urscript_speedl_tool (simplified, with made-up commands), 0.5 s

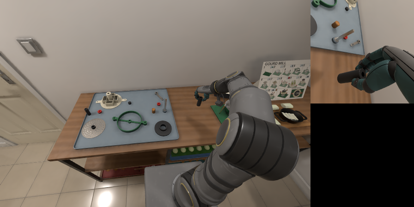R 252 444 450, 17 97 19, -74 0 67, 14, tips 12 26 104, 20 54 105, 5 52 105. Base. Head -6 47. Camera 661, 0 73 68, 100 0 0

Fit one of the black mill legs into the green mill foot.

speedl(in_tool([-0.185, -0.115, 0.091, 0.12, 0.00, 0.48]), a=5)
rq_move(254)
set_thumb([0.000, 0.000, 0.000])
set_index([0.000, 0.000, 0.000])
set_middle([0.000, 0.000, 0.000])
set_base([0.000, 0.000, 0.000])
set_head([0.00, 0.00])
